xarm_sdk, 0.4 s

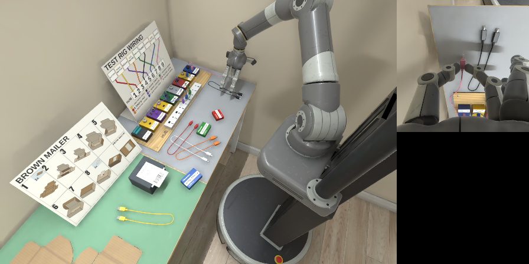R 572 -331 868, 1 -1 -100, -20 98 -1, 7, tips 0 -17 176, 30 110 169, 0 13 178, -30 109 169. Base. Camera 64 595 1777, 37 -44 -82, -76 -65 0
arm.set_servo_cartesian([572.3, -331.4, 868.5, -179.6, 0.3, -168.6])
arm.set_gripper_position(40)
arm.move_thumb(0.0, -17.3, 176.2)
arm.move_index(30.3, 110.1, 168.6)
arm.move_middle(0.0, 13.2, 178.4)
arm.move_ring(-30.3, 109.2, 169.0)
base.move(0.0, 0.0, 0.0)

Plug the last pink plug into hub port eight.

arm.set_servo_cartesian([614.3, -286.6, 922.3, -180.4, 0.1, -153.9])
arm.set_gripper_position(0)
arm.move_thumb(0.0, -12.1, 174.1)
arm.move_index(30.3, 107.1, 170.7)
arm.move_middle(0.0, 4.2, 175.4)
arm.move_ring(-30.3, 101.6, 173.3)
base.move(0.2, 0.0, 0.0)
